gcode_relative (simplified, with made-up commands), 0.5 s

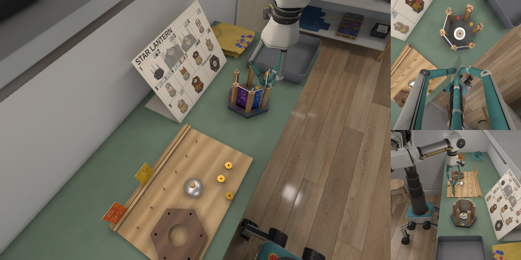R 391 -408 231, 1 0 -100, -97 -23 -1, 0, tips 0 -4 199, 5 4 198, -3 4 199. Base. Camera 312 67 706, 33 -41 -85, -86 -51 -8

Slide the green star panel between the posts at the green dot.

G91 G1 X-10.5 Y-93.8 Z0.3 A2.2 B0.9 C5.9 S43.2
